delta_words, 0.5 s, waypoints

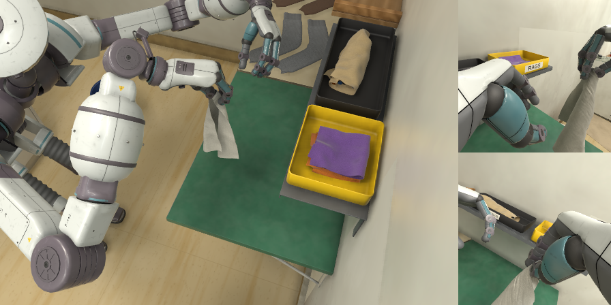R -35 710 658, 38 91 17, 92 -36 -14, 0, tips 20 52 153, 32 65 155, 6 64 154. L 52 758 810, -37 74 -57, -62 26 74, 41, tips 22 -27 153, 30 -88 154, 6 -89 155. Base. Camera 1918, -1 83 56, 100 1 0

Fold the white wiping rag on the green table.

R left 8 down 2 near 1 tipnear 9 ccw 4 tipleft 3t504527489i497481491m501493496 L left 6 down 50 away 7 tipnear 1 cw 9 tipleft 9 close 1t500499500i500500500m500500500 B500500500
